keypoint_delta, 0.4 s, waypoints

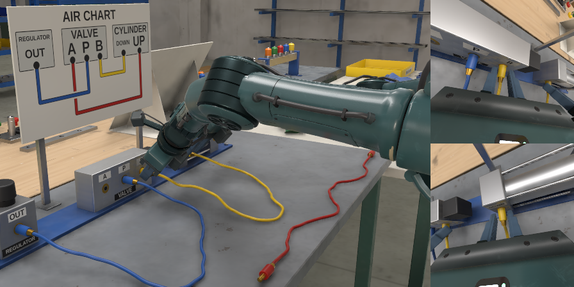R -61 376 1195, -62 76 21, 50 17 85, 23. L -145 376 1052, -46 69 56, 47 -34 81, 23. Base. Camera 433, 0 29 96, 100 0 0

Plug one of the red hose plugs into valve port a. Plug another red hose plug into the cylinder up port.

R577461487506500539537500540 L568457467459504469475505440 B499500500
